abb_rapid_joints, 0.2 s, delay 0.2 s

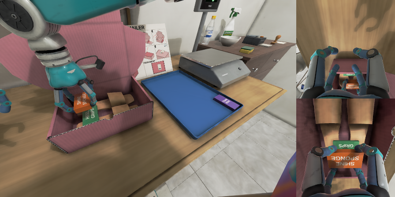R joints 82 9 -84 64 84 -77 -63, 461 35 102, -1 0 -100, -69 72 0, 60, tips 0 -37 123, 37 0 123, 0 37 123, -37 0 123. L joints 98 52 -114 106 99 -54 -71, 435 213 146, -1 0 -100, 73 68 -1, 52, tips 0 33 123, 33 0 123, 0 -33 123, -33 0 123. Torso joints 480. Base. Head -29 41. Camera 150 -40 321, 66 -36 -66, -48 -88 0
T_ROB_R: MoveAbsJ [81.5,8.8,-83.9,63.8,84.1,-76.6,-62.6], vmax, fine, tool0;
T_ROB_R: g_MoveTo 60.4;
T_ROB_R: Set_thumb [0.0,-36.8,122.7];
T_ROB_R: Set_index [37.1,0.0,122.7];
T_ROB_R: Set_middle [0.0,36.9,122.5];
T_ROB_R: Set_ring [-37.1,0.0,122.8];
T_ROB_L: MoveAbsJ [98.4,51.9,-113.9,105.6,98.6,-53.6,-70.9], vmax, fine, tool0;
T_ROB_L: g_MoveTo 52.4;
T_ROB_L: Set_thumb [0.0,33.2,122.8];
T_ROB_L: Set_index [32.7,0.0,123.2];
T_ROB_L: Set_middle [0.0,-32.5,123.0];
T_ROB_L: Set_ring [-32.6,0.0,123.2];
Set_torso [479.7];
Set_base [0.0,0.0,0.0];
Set_head [-28.5,41.3];

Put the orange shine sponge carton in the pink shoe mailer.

T_ROB_R: MoveAbsJ [77.5,5.5,-85.6,58.1,81.6,-73.3,-65.2], vmax, fine, tool0;
T_ROB_R: g_MoveTo 45.9;
T_ROB_R: Set_thumb [0.0,-33.8,121.7];
T_ROB_R: Set_index [32.1,-1.0,121.7];
T_ROB_R: Set_middle [0.0,32.0,121.5];
T_ROB_R: Set_ring [-32.1,-1.0,121.8];
T_ROB_L: Set_thumb [0.0,33.2,122.7];
T_ROB_L: Set_index [33.0,0.0,123.3];
T_ROB_L: Set_middle [0.0,-32.5,122.2];
T_ROB_L: Set_ring [-32.7,0.0,123.3];
Set_base [0.1,0.0,0.0];
Set_head [-28.4,41.3];
